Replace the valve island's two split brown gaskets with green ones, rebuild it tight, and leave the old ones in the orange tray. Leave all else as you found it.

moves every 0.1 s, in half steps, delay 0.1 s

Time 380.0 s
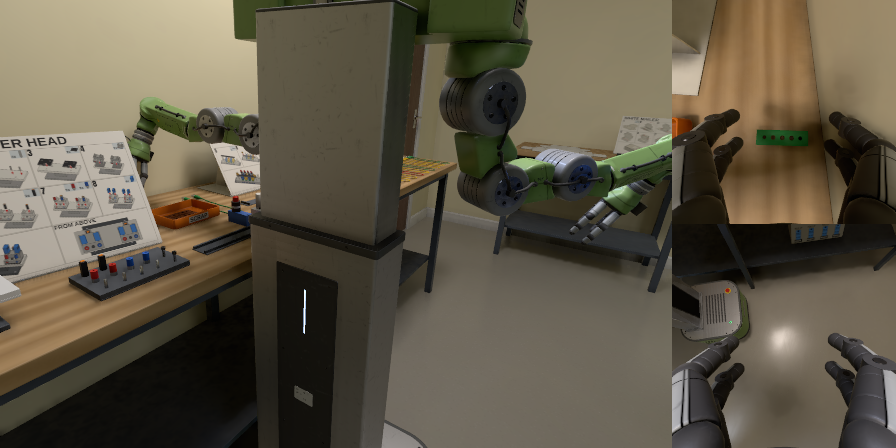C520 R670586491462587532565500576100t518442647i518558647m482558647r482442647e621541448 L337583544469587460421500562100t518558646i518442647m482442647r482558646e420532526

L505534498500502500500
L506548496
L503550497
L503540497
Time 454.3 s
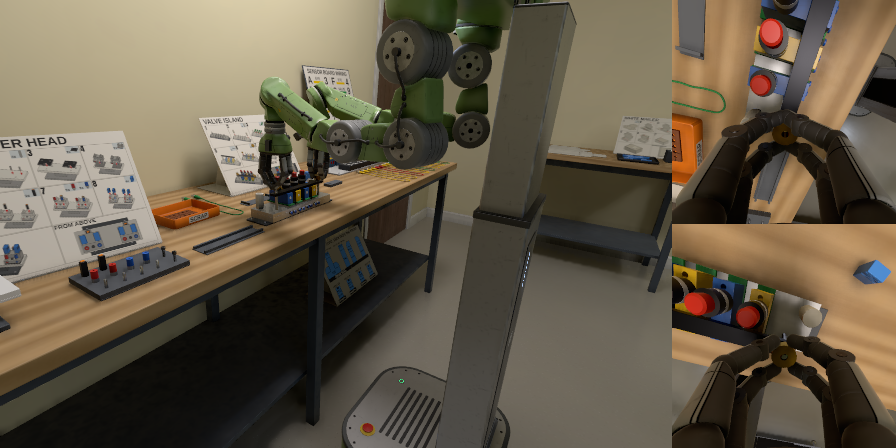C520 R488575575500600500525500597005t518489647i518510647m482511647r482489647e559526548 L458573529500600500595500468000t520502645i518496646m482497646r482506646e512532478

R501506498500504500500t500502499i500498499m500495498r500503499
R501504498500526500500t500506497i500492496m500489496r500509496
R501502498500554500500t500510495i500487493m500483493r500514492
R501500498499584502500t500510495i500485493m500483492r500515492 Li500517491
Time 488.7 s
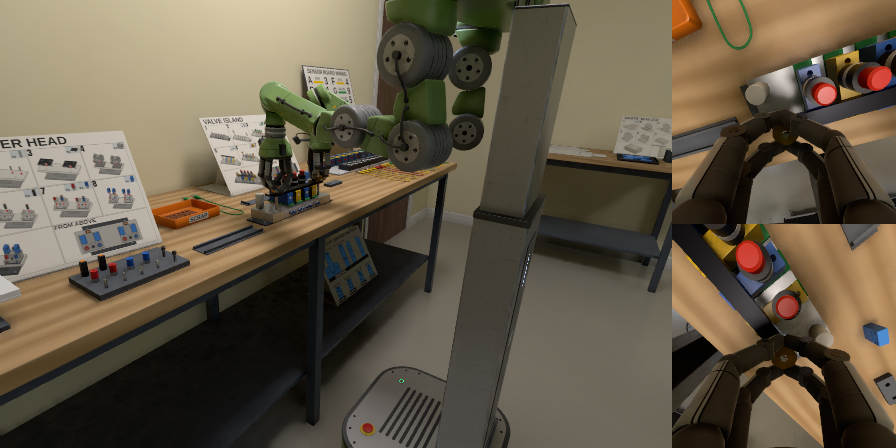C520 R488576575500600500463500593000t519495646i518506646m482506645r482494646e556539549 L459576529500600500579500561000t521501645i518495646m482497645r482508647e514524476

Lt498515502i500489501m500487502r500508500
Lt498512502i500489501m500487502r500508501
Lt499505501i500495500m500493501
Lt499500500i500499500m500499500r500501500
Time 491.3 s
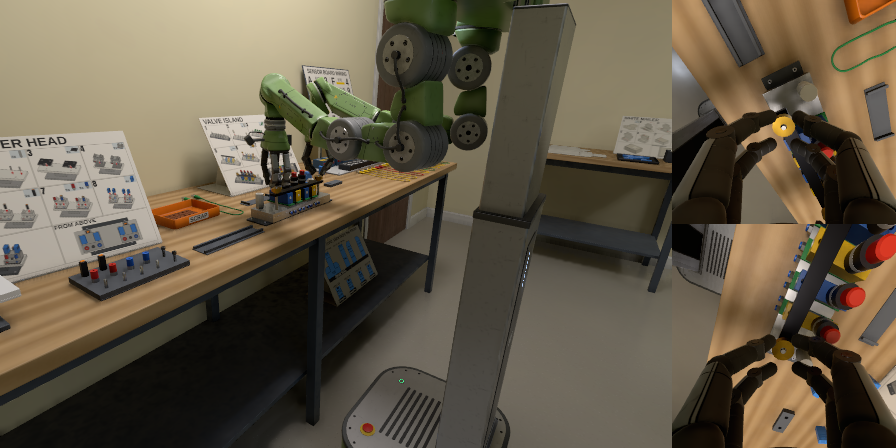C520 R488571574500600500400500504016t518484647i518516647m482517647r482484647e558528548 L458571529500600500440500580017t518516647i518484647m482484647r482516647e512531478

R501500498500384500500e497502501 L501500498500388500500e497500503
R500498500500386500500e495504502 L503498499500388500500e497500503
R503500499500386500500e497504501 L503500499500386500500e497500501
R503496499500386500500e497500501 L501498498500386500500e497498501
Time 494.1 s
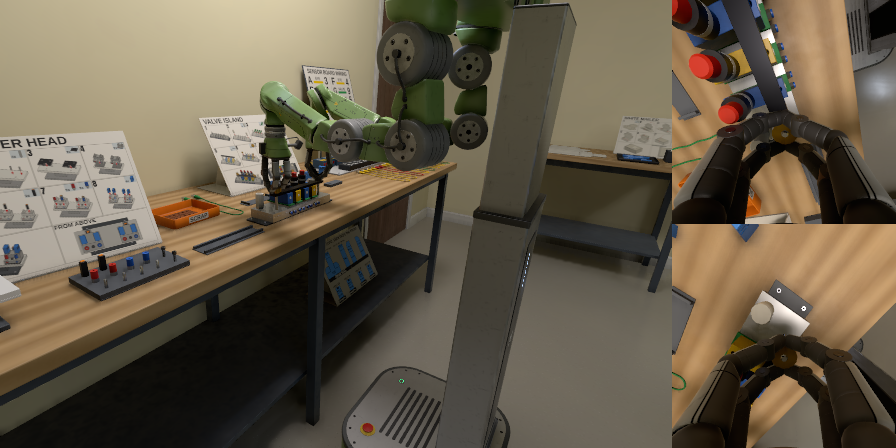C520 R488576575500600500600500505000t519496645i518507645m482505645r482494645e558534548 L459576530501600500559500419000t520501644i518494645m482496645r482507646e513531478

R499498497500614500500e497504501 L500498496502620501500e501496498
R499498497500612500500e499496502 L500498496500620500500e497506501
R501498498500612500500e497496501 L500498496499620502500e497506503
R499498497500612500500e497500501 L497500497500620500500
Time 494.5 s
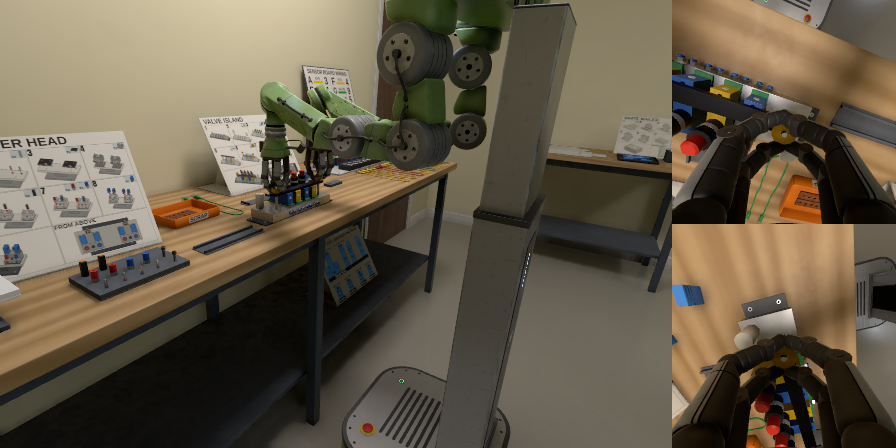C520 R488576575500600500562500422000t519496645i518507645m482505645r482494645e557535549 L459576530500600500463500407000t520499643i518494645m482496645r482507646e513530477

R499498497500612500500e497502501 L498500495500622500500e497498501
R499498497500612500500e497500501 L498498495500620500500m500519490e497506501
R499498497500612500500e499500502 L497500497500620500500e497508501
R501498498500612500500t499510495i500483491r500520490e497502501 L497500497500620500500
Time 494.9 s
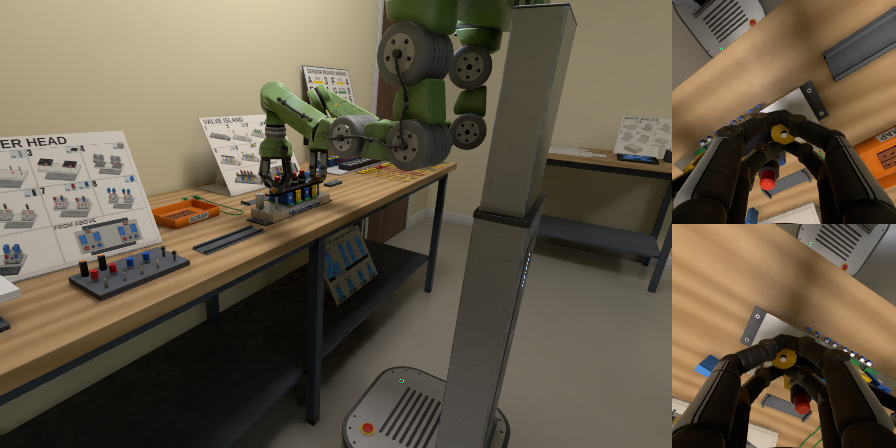C520 R488576575500600500484500401000t520498644i518505644m482505645r482494645e557536549 L459576530500600500405500470000t520499643i518493646m482496645r482507646e513530477

R501498498500612500500e497500501 L499498497501622503500e500498500
R501498498500612500500m500480489e499498502 L499500497501620503500e500508500
R501498498500612500500e499496502 L498500495500620500500t498493496e498508504
R501498498500612500500i500482490e497500501 L497500497500622500500
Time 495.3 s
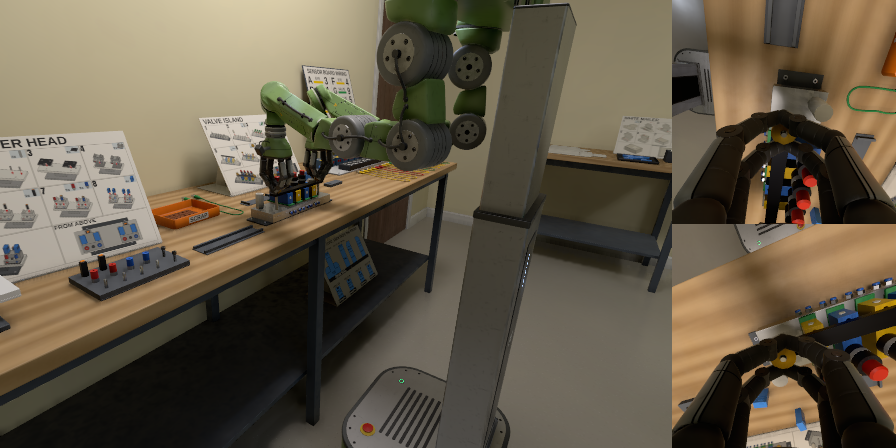C520 R488576575500600501416500445000t520499644i518505645m482505645r482493645e557536549 L459576530500600500417500555000t520499643i518493646m482496645r482507646e513530477

R501498498500612500500r500521489e499500502 L497500497500620500500e497500501
R502498496499612502500e499500502 L497498497502620501500e497506501
R502498496499614502500i500482490e497502501 L497498497502622501500
R502498496500612500500t498508496i500484492m500482491r500518491e499502502 L497500497501620503500e500498500
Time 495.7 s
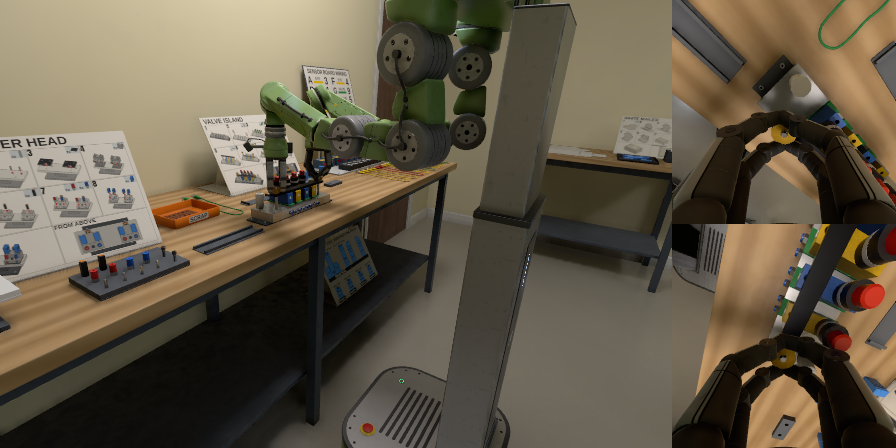C520 R488576575500600501403500525000t520499644i518504645m482504645r482495645e557536549 L459576529501600500491500600000t520498643i518492646m482496645r482507646e513530477

R500498496500608500500t498510495i500483491m500481490r500518490e497498501 L499500497501616503500e497508503
R500498496499592502500i500483490 L496498498500600500500t498493496i500524488r500477488
R500498496499568502500t498513493i500482490m500479489r500517490 L498498499500576500500r500476488
R500498496498540499500e492518503 L498498499500544500500i500526487e500490500
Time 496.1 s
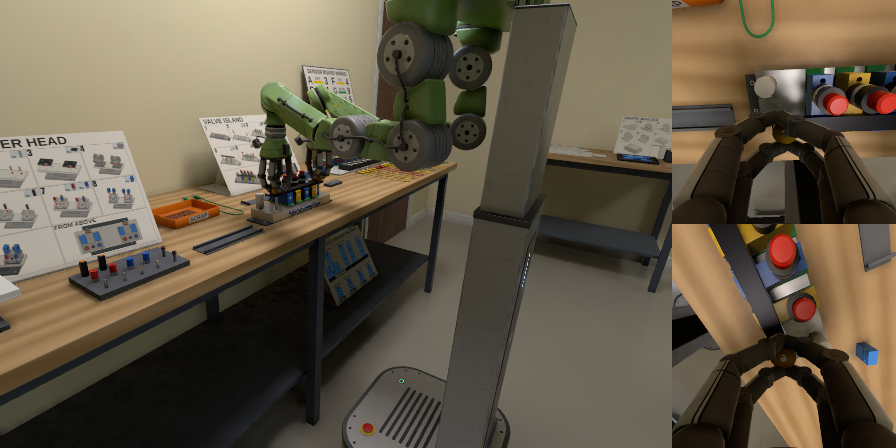C520 R488576575500600500448499585000t520496645i518504645m482504645r482498644e557536549 L459576529500600500566500575000t520496642i518489647m482499644r482509646e513529477

L499498502m500515491r500475487
R500498496500502500500 Li500527486
hold
hold
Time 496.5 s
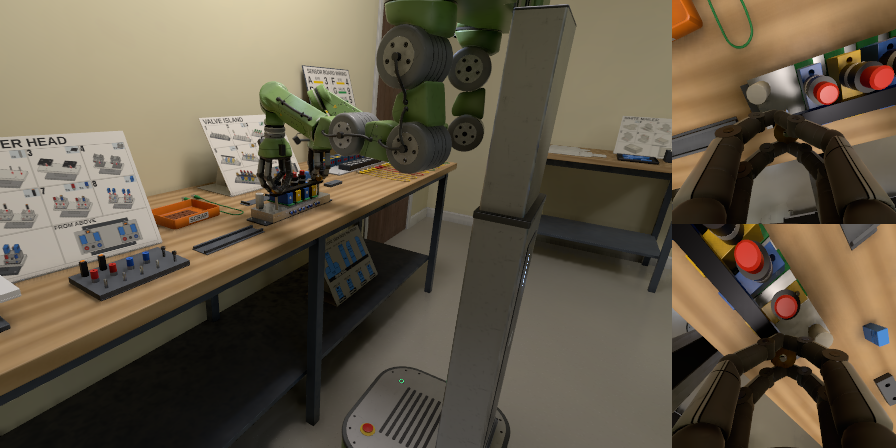C520 R488576575500600500463500593000t520496646i518503644m482505646r482499644e557539549 L458576529500600499579500561000t520496641i518489648m482500644r482506646e513528477

Rm500479489r500515491 Lt499495498r500479489
Rt498507496i500491495m500487493r500508495 Lt499502500i500519490m500507495r500487493
Rt499494499i500505499m500503498r500493500 Lt499514504i500504496m500492501r500502499
Rt499486501i500516502m500514501r500483502 Lt499523505i500493499m500482503r500513501
R500496496t499484502i500518503m500515502r500481503 Lt499523506i500492499m500479504r500514501
Rt499489501i500518503m500514502r500481503 Lt499525507i500493500r500513501
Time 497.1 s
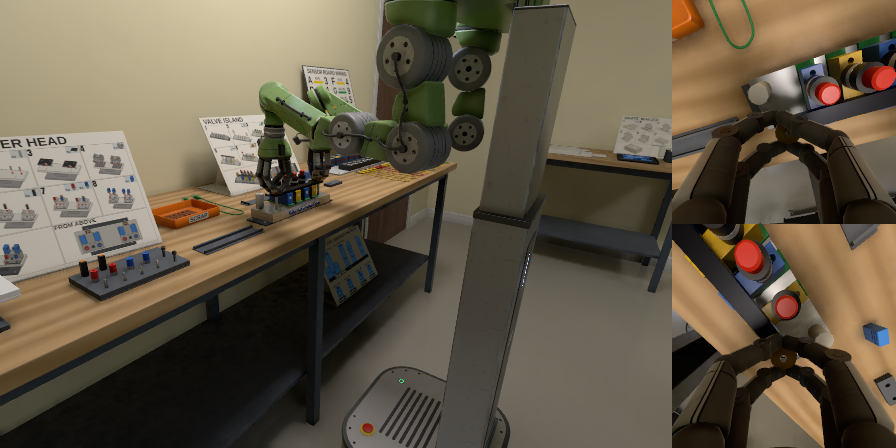C520 R488576575500600500463500593001t520490645i518506644m482509645r482494644e557539549 L458576529500600499579500561000t520500640i518487646m482493644r482510646e513528477

Rt499496501m500506501r500488502 Lt498525507m500494501r500509500
Rt499500500i500502500m500501500r500498500 Lt498515503m500499500
Ri500498500r500502500 L504496500t499501500r500499500
Rr500504500 Lt500494499r500497500
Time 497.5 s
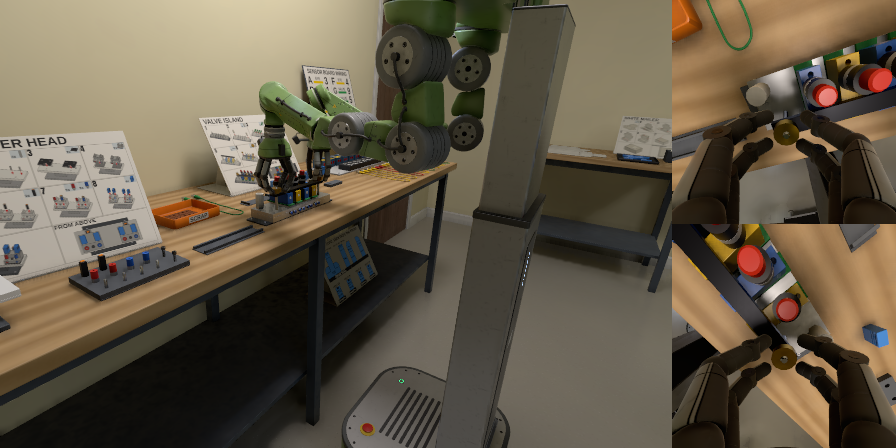C520 R488576575500600500463500593028t519479647i518523647m482521647r482476647e556539549 L458576529500600500579500561030t519527648i518480646m482480647r482523646e513528477

R501496498 L501496498
R501486498 L501488498r500498500e497500503
R501476498t500497500i500502500m500502500r500497500 L501478498t500498500e497498503
R503466499500498500500e497486501 L503470499e496492505
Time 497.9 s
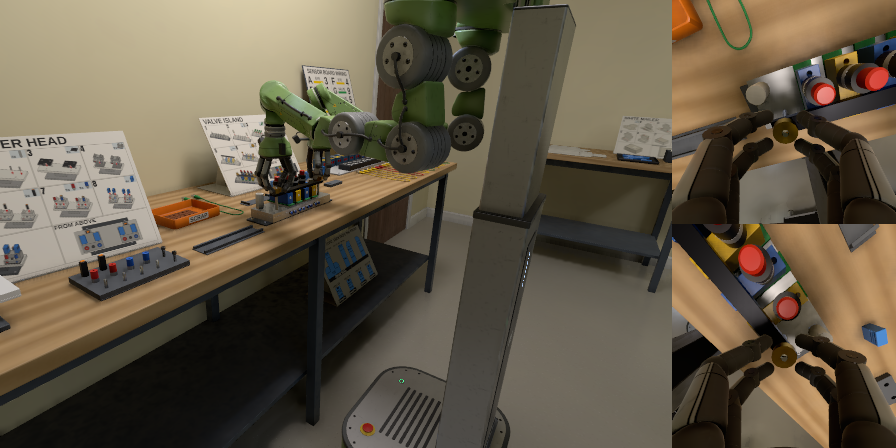C520 R488575575500600500463500593025t518480647i518520646m482521647r482480647e556538549 L458575529500600500579500561025t519521647i518480646m482480647r482521646e513528477

R504456500500496500500i500502500m500502500e495496502 L503464499500498500500t500502500i500497500m500497500r500503500e494488504
R502442505500486500500 L498464499500484500500t500503500
R504432517501476498500 L492466499500466500500
R507444540501468498500 L478470500500448500500
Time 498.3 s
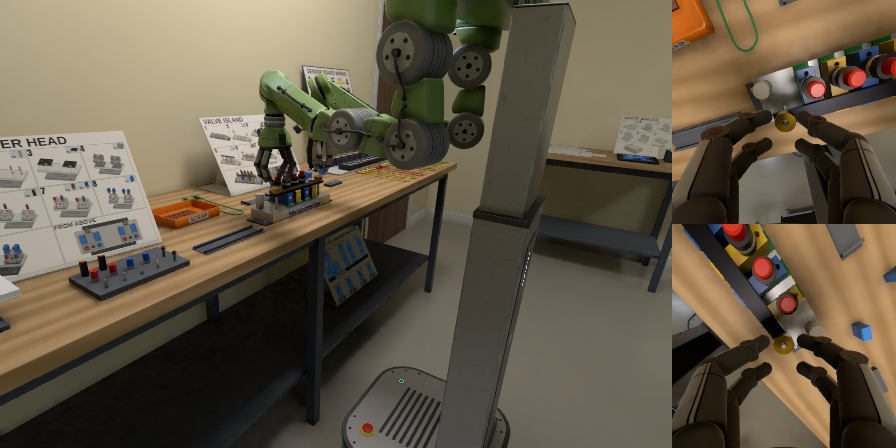C520 R488565575499600500459499591030t518477647i518523647m482523647r482477647e556531549 L458568529500600500576500565028t519522647i518478646m482478647r482522646e512526478

R511462563500466500500 L461470501500436500500
R511484583500466500500 L442480500500432500500
R512498592500468500500e490480541 L432488496500434500500
R512502576500474500500 L440490482499434502500
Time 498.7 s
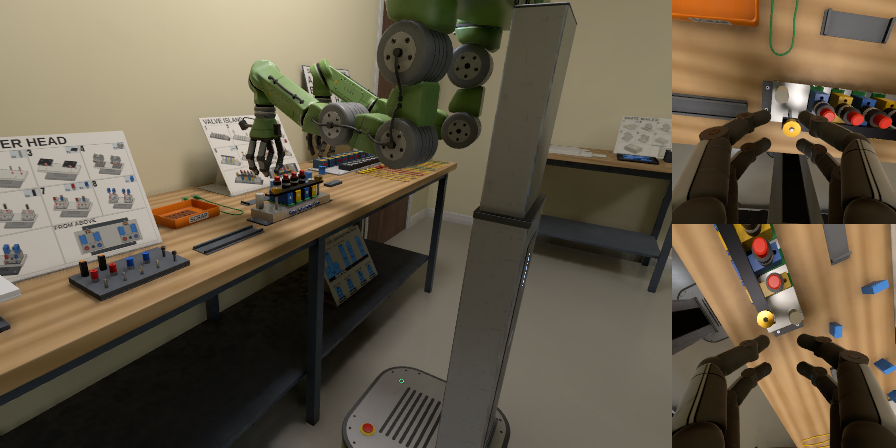C520 R490557588500600500438500578030t518477647i518523647m482523647r482477647e554522555 L450562529500600500541500591030t519523647i518477647m482477647r482523646e505523481

R509500551500482500500 L454486466499432502500
R507498525502492501500 L469482450501430503500
L482482445501434503500
L492484451500446500500
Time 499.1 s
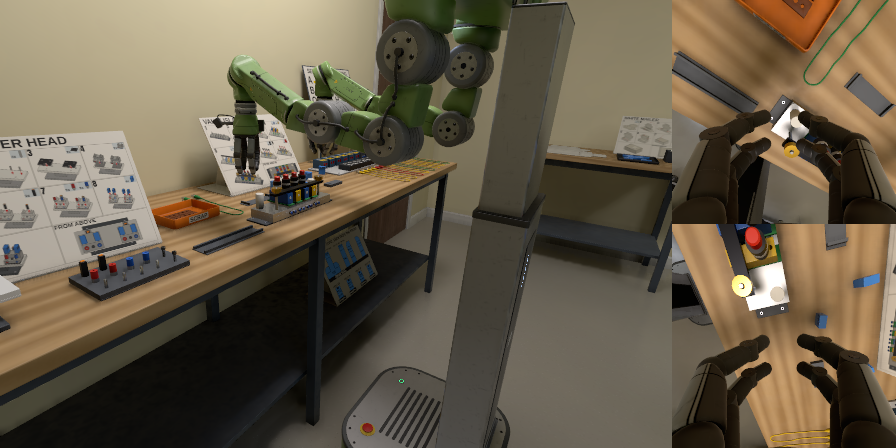C520 R491558600500600499427501569030t518477647i518523647m482523647r482477647e553519561 L439560524500600500491500600030t519523647i518477647m482477647r482523646e499522481

L497488464500462500500
L499494480500480500500
R502500501 L500498496498494499500
hold
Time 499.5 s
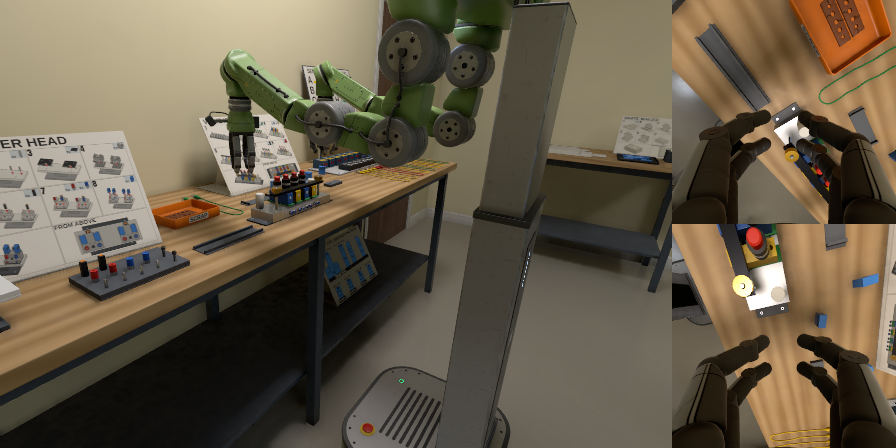C520 R491558600500600500427500569030t518477647i518523647m482523647r482477647e553520561 L438558516500600501462499592030t519523647i518477647m482477647r482523646e499523477

hold
hold
L503498497
R503496497
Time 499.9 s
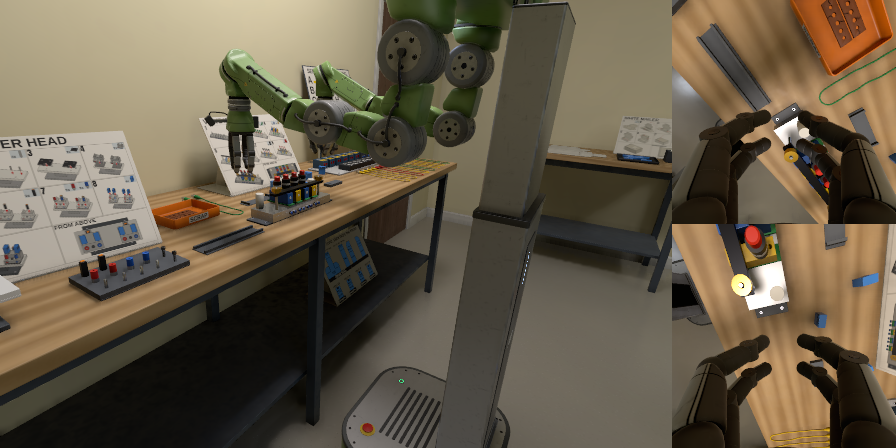C520 R491558600500600500428500569030t518477647i518523647m482523647r482477647e553520561 L437558516500600500462500592030t519523647i518477647m482477647r482523646e499522478

hold
hold
hold
R501506483500484500500t500501500i500498500m500498500r500502500 L517504507t500498500i500501500m500502500r500499500
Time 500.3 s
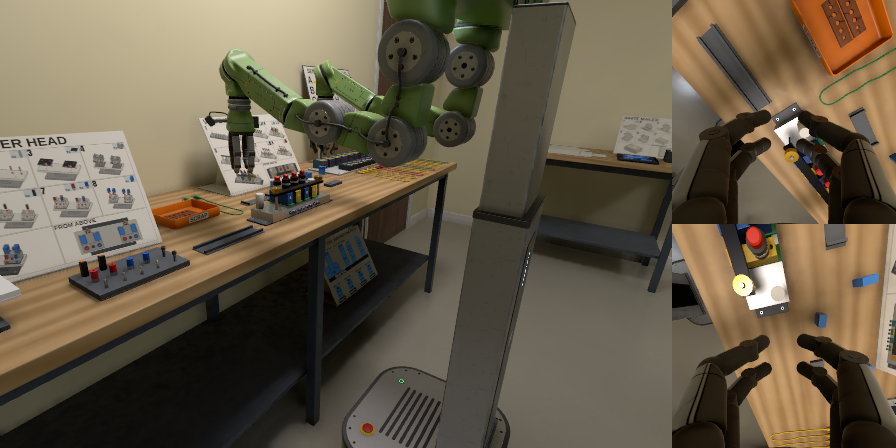C520 R491557600500600500428500569030t518477647i518523647m482523647r482477647e553519560 L437558516500600500462500592030t519523647i518477647m482477647r482523646e499522478

R498512462500468500500t500505499i500492498m500492498r500509498 L532512517500504500500t500494498i500508498m500508498r500492498e518508503
R497522440500448500500t500502500i500498500m500498500r500503500 L551522530500506500500t500498500i500502500m500503500r500498500
R493526423500432500500t500504499i500495499m500494498r500506498 L566526538502508501500t500496499i500505499m500505499r500495499
R493530417500428500500t500500501i500502501m500502501r500498501 L573530543502508501500t500501501i500498501m500498501r500501501
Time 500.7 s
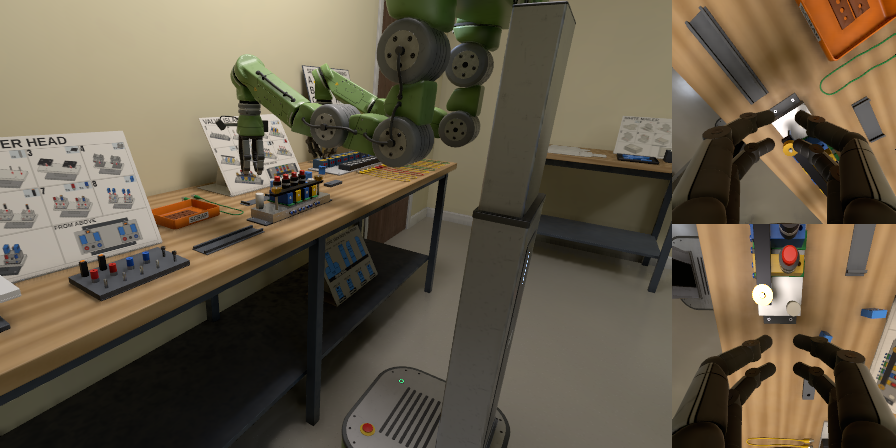C520 R490560593500600500414500551022t518480646i518518646m482518646r482482646e555521557 L443560520500600500464500593022t519519646i518482646m482482646r482519646e503524478

R492528421500432500500 L568528541500508500500
R494524441500448500500r500497501 L550522531
R496518462498464499500t500501500i500500501m500500501r500499500 L533516520501504498500t500499500i500501500m500501500r500499500
R499518482498482499500i500499500m500499500r500501500 L516518509t500499500i500501500m500501500r500499500
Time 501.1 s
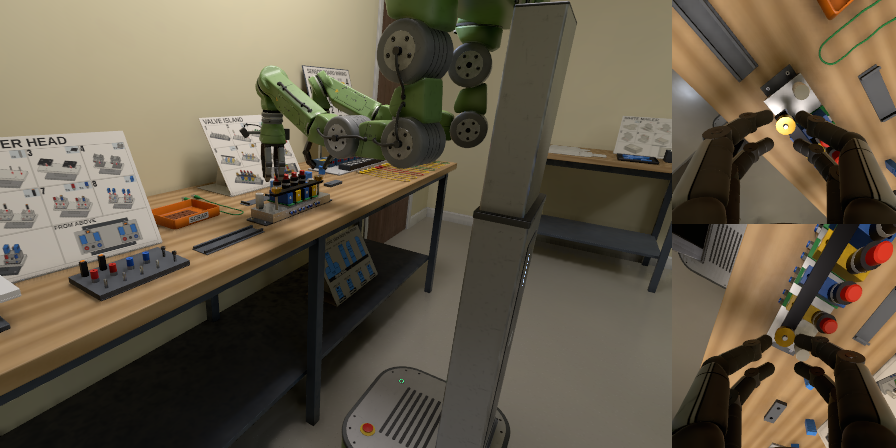C520 R489567576500600501400500502024t518480647i518520647m482520647r482480647e558525549 L457567528499600500469500595024t519520647i518480647m482480647r482519646e510530479

R500522494t500504500i500497500m500497500r500503500 L506524502t500497500i500502500m500503500r500498500
R501526498t500506500i500494500m500494500r500505500 L503526499t500495500i500505500m500505500r500495500
R503528499t500506500m500494500r500505500 L503526499t500495500m500505500
R503520499t500506500i500494500m500494500r500505500 L503520499t500495500i500505500m500505500r500495500
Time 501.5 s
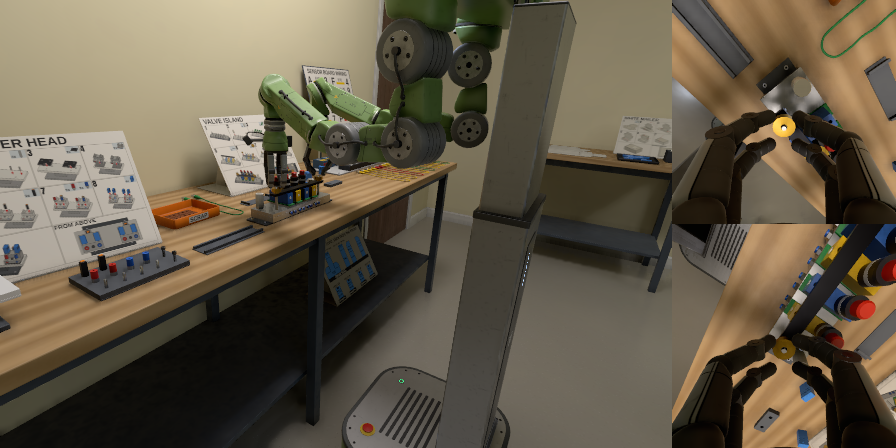C520 R488571575501600500400501497017t518484647i518517647m482517647r482483647e558527548 L458571529500600500470500595018t519516647i518483646m482483647r482517646e511534479

R503512499t500506500i500494500m500494500r500505500 L503512499t500495500i500505500m500505500r500495500
R503506499t500506500i500494500m500494500r500505500 L501506498t500495500i500505500m500505500r500495500
R503506499t500500499i500494500m500499500r500506500 L501504498t500495500i500505500m500501500r500495500
R503506499t500499499i500499499m500499499r500506500 L501504498t500501500i500505500r500501500
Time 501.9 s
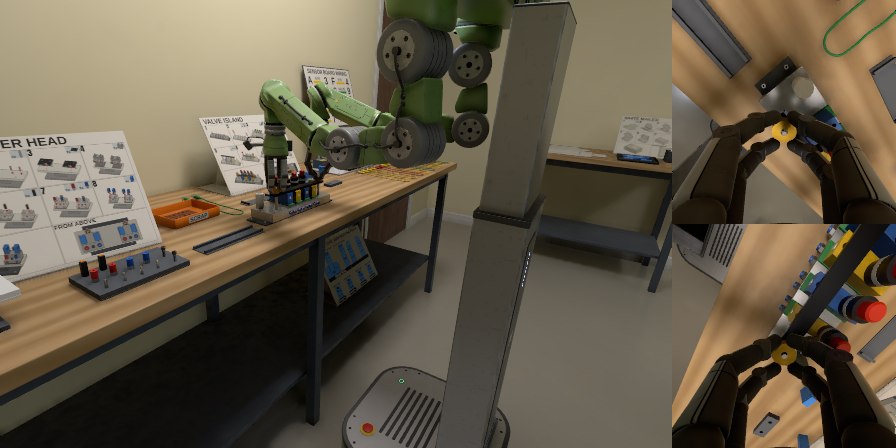C520 R488574575500600500400500497003t519491648i518510647m482511648r482489647e559529548 L459575529500600500470500595004t519510647i518489647m482488647r482512647e512536479

R503506499t500505498i500495497m500493497r500504498 L501506498i500505500
R503506499t500511496i500486493m500484493r500512493 Lt500496499i500504498m500507498r500494498
R503506499t500516493i500478489m500477489r500520489 Lt500488496i500512494m500515494r500484494
R503506499t499515492i500476488m500476487r500522488 L502502501t500484493i500519489m500523489r500476489
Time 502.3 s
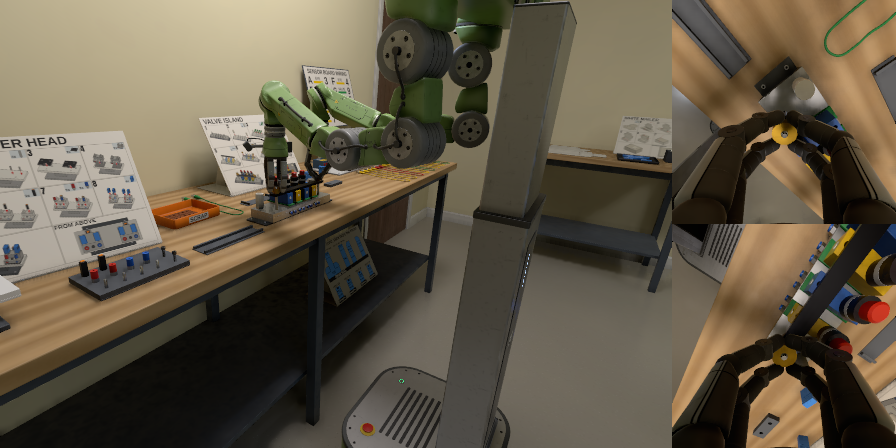C520 R488575575500600500400500497000t519495645i518508646m482507646r482492646e559530548 L459576529500600500470500595000t519508646i518493646m482489647r482512647e512537479

R503504499500504500500t499513493m500480489r500521489 L502502501499504502500t500486492i500520488m500524487r500475487
R503504497500524500500t499509496i500478489 L501500498499524502500m500523488r500477488
R503504497500548500500 L501500498500550500500i500520489
R503504499500574500500t499507497 L501500498500576500500
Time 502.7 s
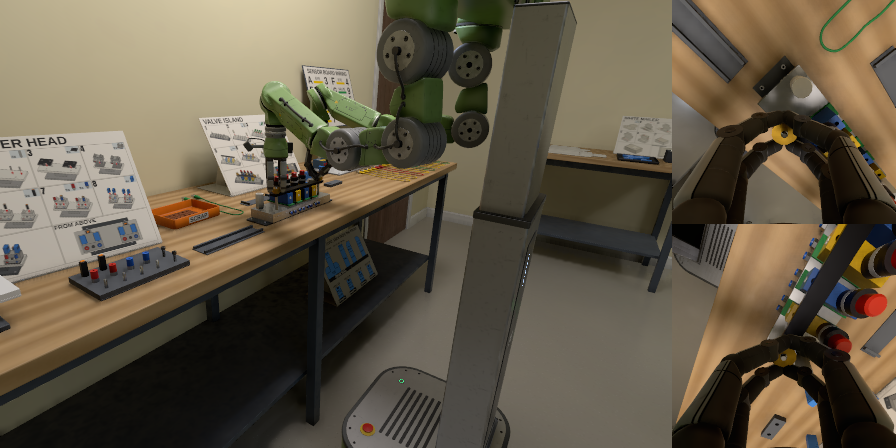C520 R488575575500600500400500505000t519501642i518507646m482504645r482493645e559531548 L459576529500600500477500597000t519504645i518493645m482491646r482510646e512537479

R501504498500596500500i500477487 L498498499500596500500
R501504498501606498500m500481490 L497498501500604500500t498489494
R501504498499606497500t498509496 L497498501502604501500m500514492
R503504499498590499500 L498496499502588501500t498493497i500521489
